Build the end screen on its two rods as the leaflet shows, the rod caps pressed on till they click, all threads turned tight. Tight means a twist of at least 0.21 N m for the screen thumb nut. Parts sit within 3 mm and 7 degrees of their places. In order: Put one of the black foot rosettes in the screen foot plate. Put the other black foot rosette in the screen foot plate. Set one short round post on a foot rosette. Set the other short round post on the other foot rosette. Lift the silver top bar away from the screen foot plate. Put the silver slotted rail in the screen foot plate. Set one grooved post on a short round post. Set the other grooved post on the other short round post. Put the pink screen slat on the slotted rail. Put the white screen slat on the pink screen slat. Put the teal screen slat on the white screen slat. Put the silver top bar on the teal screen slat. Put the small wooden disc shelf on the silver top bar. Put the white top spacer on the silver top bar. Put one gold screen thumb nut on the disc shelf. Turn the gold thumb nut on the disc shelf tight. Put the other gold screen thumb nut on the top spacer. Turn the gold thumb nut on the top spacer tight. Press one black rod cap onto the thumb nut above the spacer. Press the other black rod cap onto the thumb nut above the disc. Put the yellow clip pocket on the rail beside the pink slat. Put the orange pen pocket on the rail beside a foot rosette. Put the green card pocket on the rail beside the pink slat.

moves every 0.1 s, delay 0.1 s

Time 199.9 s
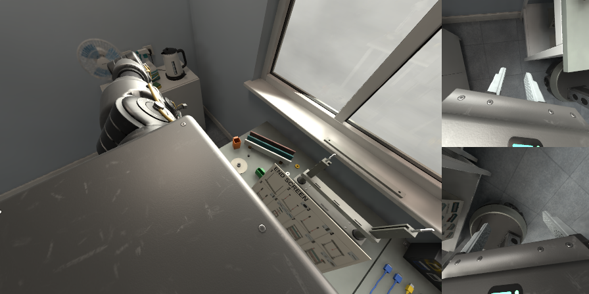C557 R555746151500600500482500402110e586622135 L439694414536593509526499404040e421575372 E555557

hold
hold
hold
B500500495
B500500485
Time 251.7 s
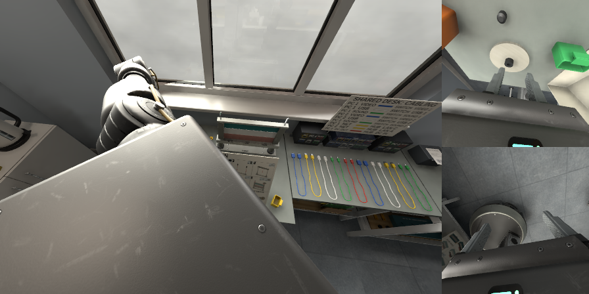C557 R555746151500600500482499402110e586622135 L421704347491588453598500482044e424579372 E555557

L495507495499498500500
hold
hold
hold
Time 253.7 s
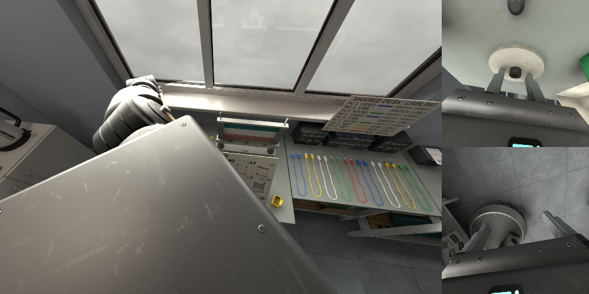C557 R555746152500600500482500402110e586622135 L416715340493587450599500486029e427591369 E555557

L500500500500500500471
hold
L500496501500499500500
L500490503
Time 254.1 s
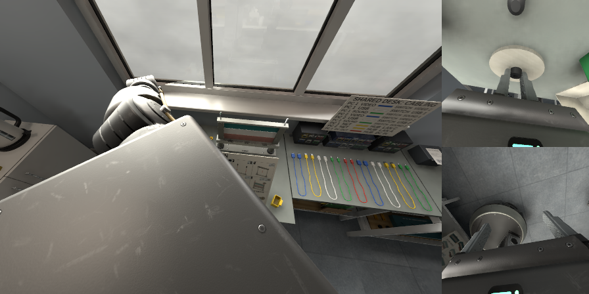C557 R555746151500600500482500402110e586622135 L416715340493586450599500486021e427591369 E555557

L503480506500496500500
L509469508500492500500
L516460511500489500500
L525457512499487500500
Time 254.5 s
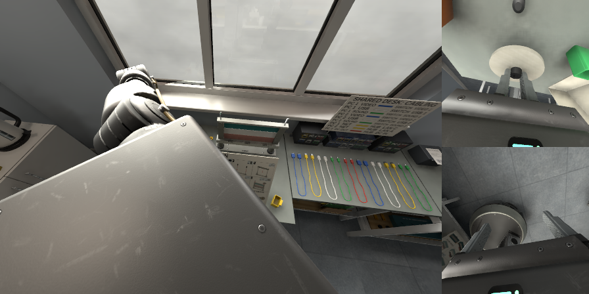C557 R555746151500600500482499402110e586622135 L419705343497587450600500495021e423583370 E555557

L533458513499485500500
L541461513499484500500
L545466512499483500500
L548470512499483499500
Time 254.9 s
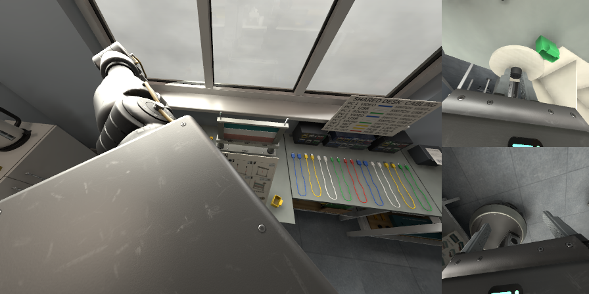C557 R555746152500600500482500402110e586622135 L434688348508587451599500516021e416567370 E555557

L550472511499483499500
L550473511499482500500
L551473511500482500500
L551475511500482499500
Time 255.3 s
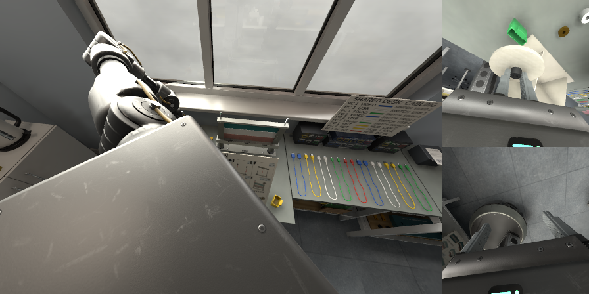C557 R555746151500600500482499402110e586622135 L454676353520586454591501541021e413561369 E555557

L552475511499481499500
L552474511499480499500
L551474511500481500500
L550473511500481500500
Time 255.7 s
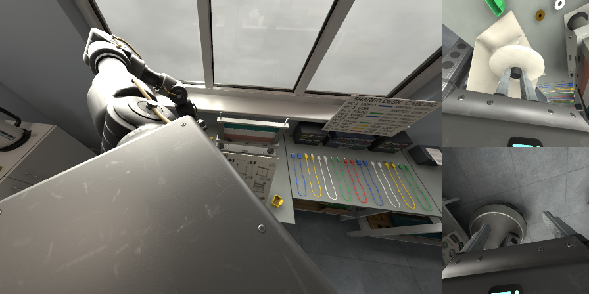C557 R555746151500600500482499402110e586622135 L476665358533586461576500565021e413559369 E555557

L550473511500481499500
L550473511500480499500
L550473512499480499500
L550473512499481499500
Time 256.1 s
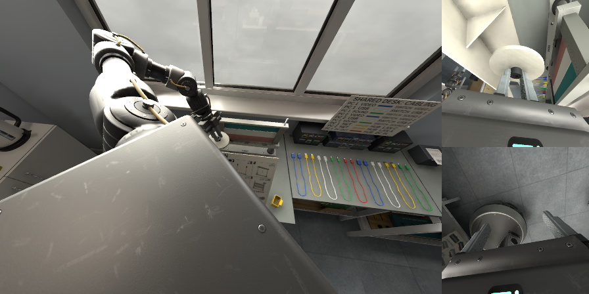C557 R555746152500600500482500402110e586622135 L498654362543586472555500584021e416560371 E555557

L550474512500481500500e523503513
L551475512500480500500
L552476513500481499500
L551479511500482500500
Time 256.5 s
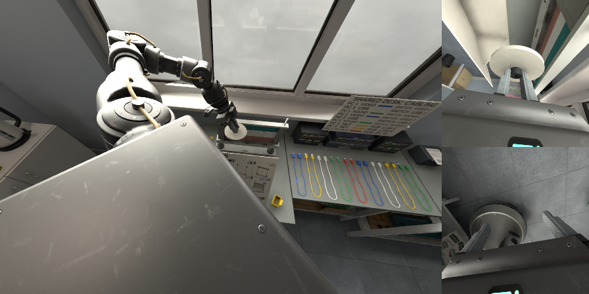C557 R555746151500600500482500402110e586622135 L522642368550585486526500597021e429562377 E555557

L552480512500481500500
L552482513500481499500
L553483513500482499500
L553484512500483500500
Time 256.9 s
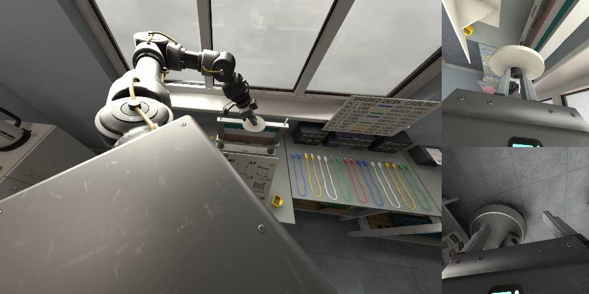C557 R555746151500600500482499402110e585622135 L541635372553585498502500600021e442563381 E555557

L553487512501484500500e556497506
L554488513501484500500
L553490513501484500500
L551493512500486499500
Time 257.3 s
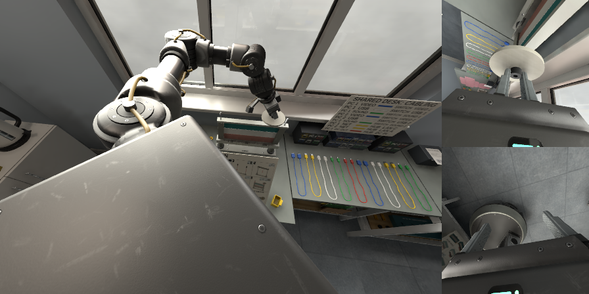C557 R555746151500600500482499402110e585622135 L564630378551585511479500598021e466563383 E555557

L543497510500488499500
L533501508501491500500
L520505505501494500500
L508509502
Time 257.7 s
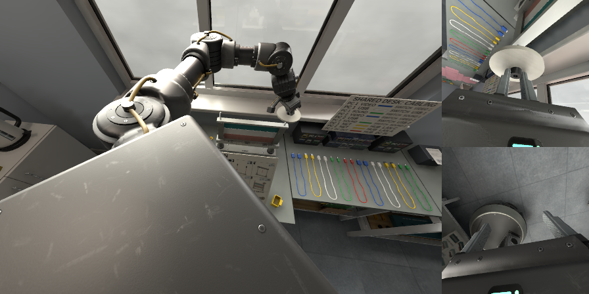C557 R555746151500600500482499402110e585622135 L581629381549585520463500593021e486563381 E555557

L501510501
L499509500
L499507500
hold
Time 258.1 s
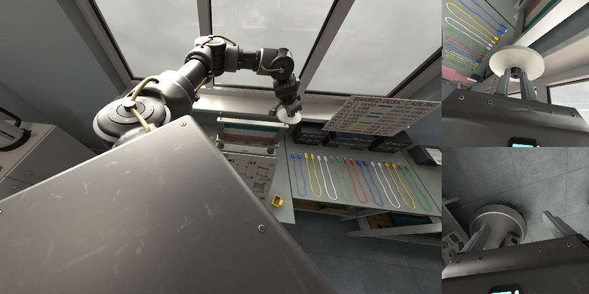C557 R555746151500600500482500402110e586622135 L582633382549585520462500593021e489566380 E555557

hold
hold
hold
hold
L499502499
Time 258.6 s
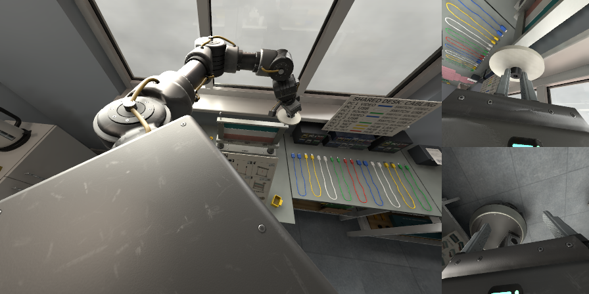C557 R555746152500600500482500402110e585622135 L582634382549585520462500593021e489566380 E555557

L499505499
L499506499e500500500
L500506500
L500507500
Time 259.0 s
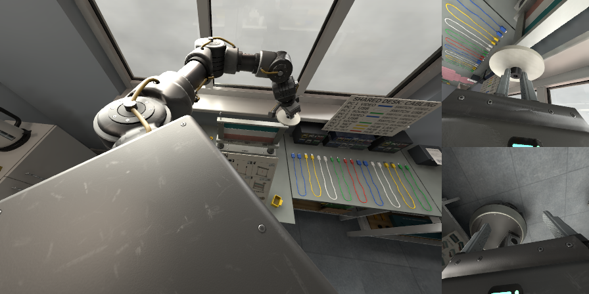C557 R555746151500600500482500402110e585622135 L582635382549585520462500593021e488567380 E555557

L499509499
L499511499
L499513500
L499513500
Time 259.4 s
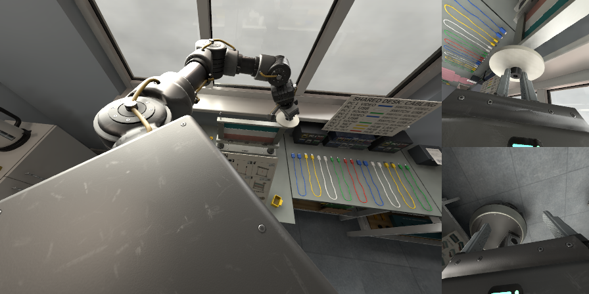C557 R555746151500600500482500402110e585622135 L582639381549585520462500593021e488568379 E555557

L499510499
L499508499
L499507499
hold
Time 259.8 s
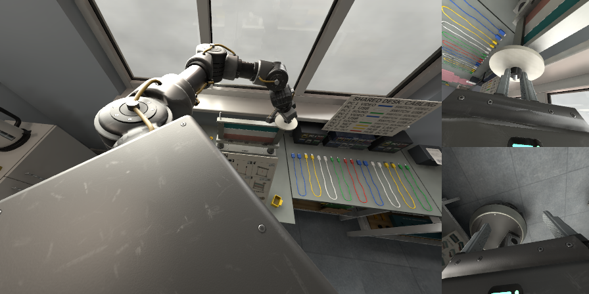C557 R555746151500600500482499402110e585622135 L582644381549585521462500593021e488572379 E555557

hold
hold
L499503500499500502500
L500507500499500503500
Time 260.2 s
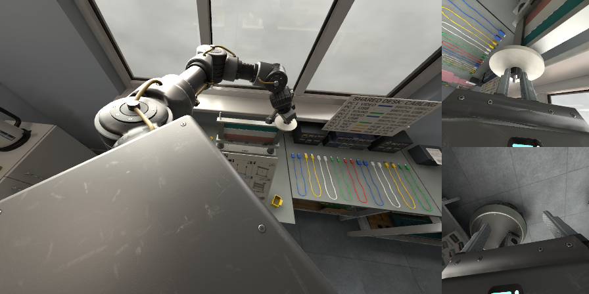C557 R555746151500600500482499402110e585622135 L582645381549585520462500593021e488572379 E555557

L500509500499500502500
L500507500
L500504500
hold
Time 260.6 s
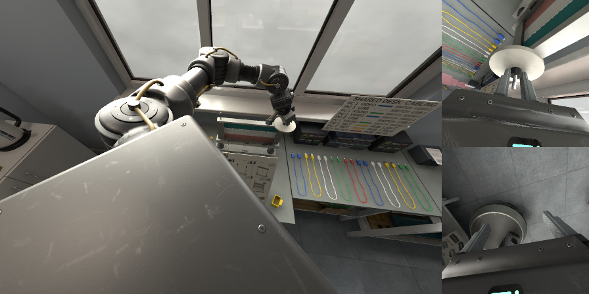C557 R555746151500600500482500402110e585622135 L582648381547586519462500593021e490573378 E555557

hold
L500500500500500501513
hold
L500500500500500500500
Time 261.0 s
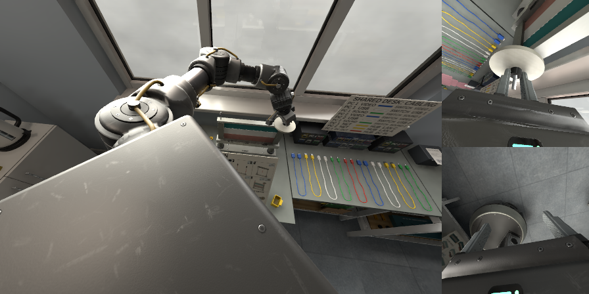C557 R555746152500600500482500402110e586622135 L582648382546587519462500593021e491573378 E555557

hold
hold
hold
L498497499
L495491498
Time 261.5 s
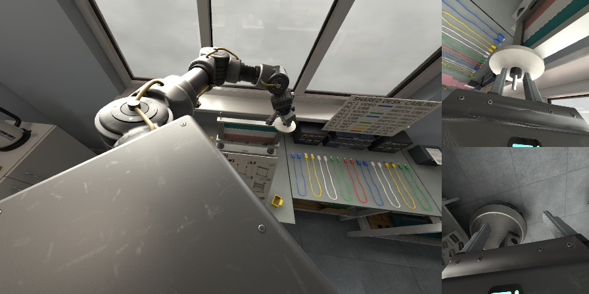C557 R555746152500600500482500402110e586622135 L582648381546586519462500593034e490573378 E555557

L489487496500501500500
L481488493500502500500
L471492489500505500500e472492508
L460498486500507500500e462494508
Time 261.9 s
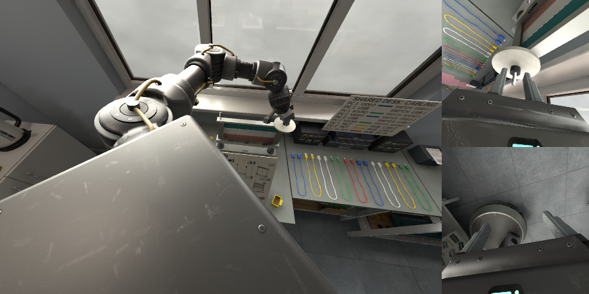C557 R555746152500600500482500402110e585622135 L578644380547586519463499593034e486571380 E555557

L452504484500509500500e453498507
L449509483499510500500
L448511483499511500500
L448511484499512500500
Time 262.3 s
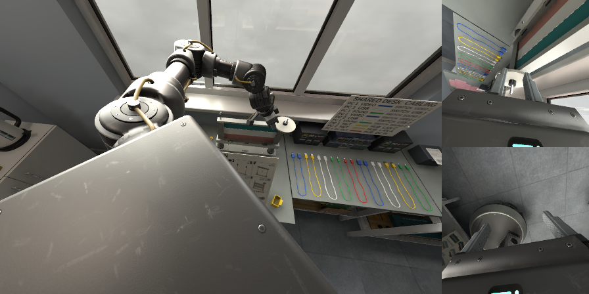C557 R555746152500600500482500402110e586622135 L559645373549586513475499597034e468570383 E555557

L448513485500512500500
L448514486500512500500
L448516487500512500500
L449517489499513500500
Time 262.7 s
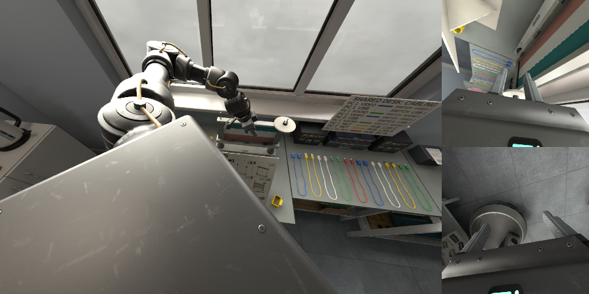C557 R555746151500600500482500402110e586622135 L537650367550586505492499600034e445570381 E555557

L450518491499513500500
L450520493500513500500
L450523496500513500500
L451525499500512500500
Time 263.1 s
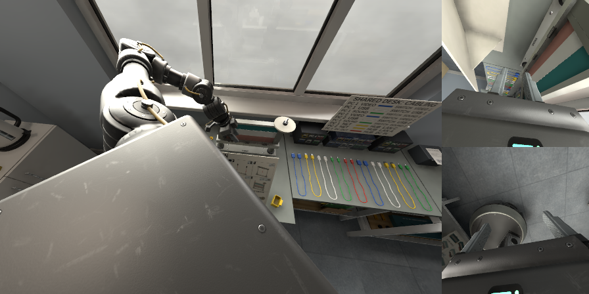C557 R555746151500600500482500402110e586622135 L515658363550586495511500599034e427567376 E555557

L452527502500512500500
L454529506500513500500
L456532510500513501500
L461535515500512501500
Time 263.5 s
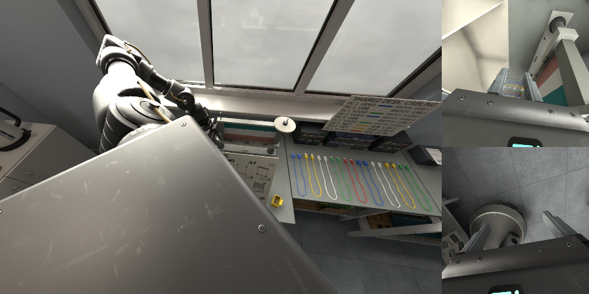C557 R555746152500600500482500402110e586622135 L493671365548586485531500595034e417564371 E555557

L466538520500512500500
L471539524500512500500e515518505
L476540528500511500500e523523507
L481541531500510500500
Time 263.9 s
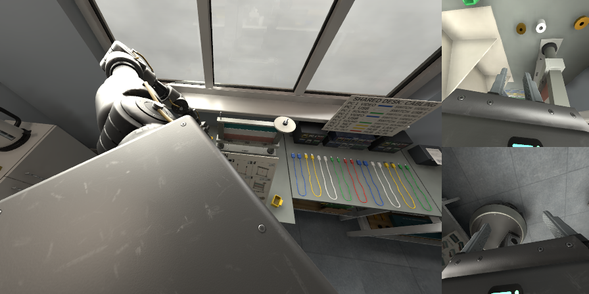C557 R555746152500600500482500402110e586622136 L479687374544586476547500588034e423572373 E555557

L486539529500509501500
L491537526501508501500
L496530520501506501500
L499522512501504501500
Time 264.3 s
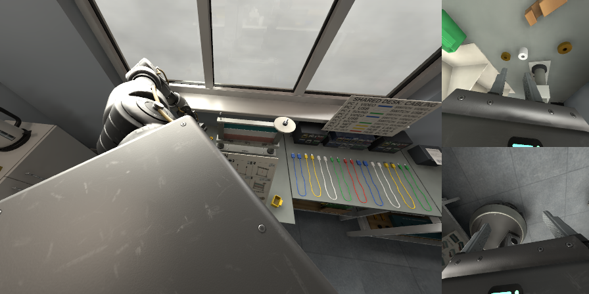C557 R555747151500600500482499402110e585622135 L474701384541586470558500582034e433583374 E555557

L501513505501502500500
hold
L500501501
hold
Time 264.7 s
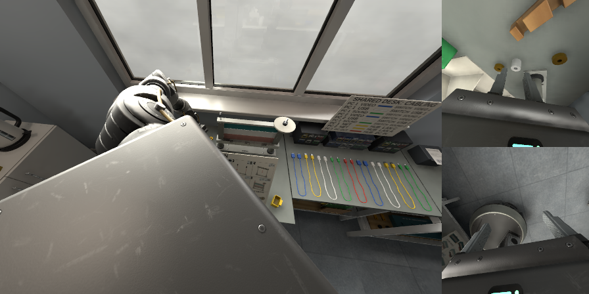C557 R555747151500600500482500402110e585622135 L474708387540586469561500579034e438591373 E555557

hold
L502504498500500501510
L504510497
L507516495500500500500
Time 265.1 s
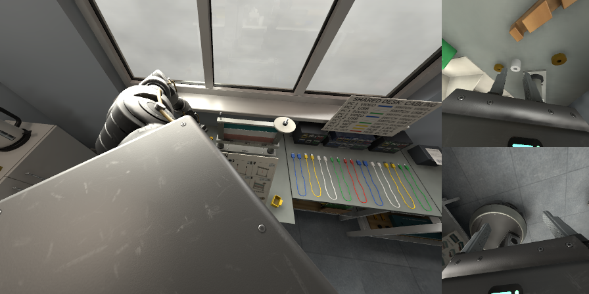C557 R555747151500600500482500402110e585622135 L474709387540587470561500579038e439591373 E555557

L508518494
L507516495
L506512496
L504506498
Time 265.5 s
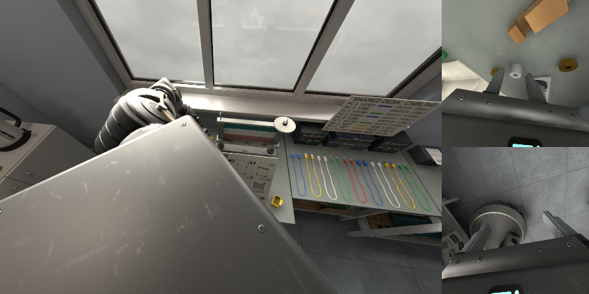C557 R555747151500600500482500402110e585622135 L477715385539587469561500579044e443598371 E555557

hold
hold
L499500499500500500460
L499500500500500500460
L500500500500500500460
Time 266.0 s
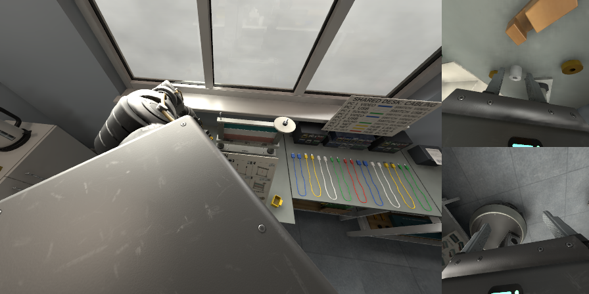C557 R555747151500600500482500402110e585622136 L478717384540587469561500579043e443599370 E555557

L500499500500500500464
hold
hold
L500499500
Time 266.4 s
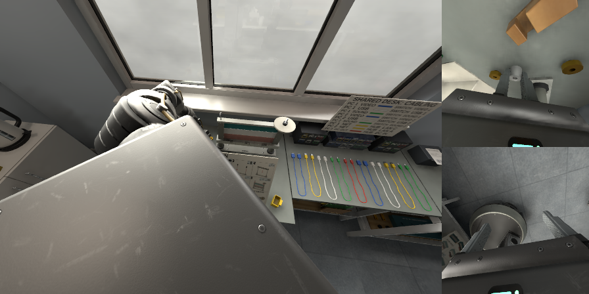C557 R555747152500600500482500402110e585622136 L478717384540587469561500579023e443599370 E555557

L499493501
L498485503500501500500
L500473506500503500500
L503462509500505500500
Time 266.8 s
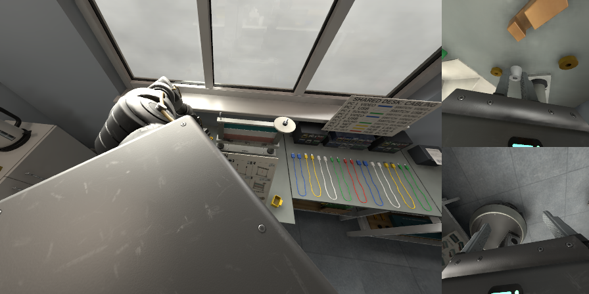C557 R555747151500600500482499402110e585622135 L477711386539587469562500578023e441593373 E555557

L505454513499507500500
L506450517499508499500
L507448519499509499500
L507449520499509500500
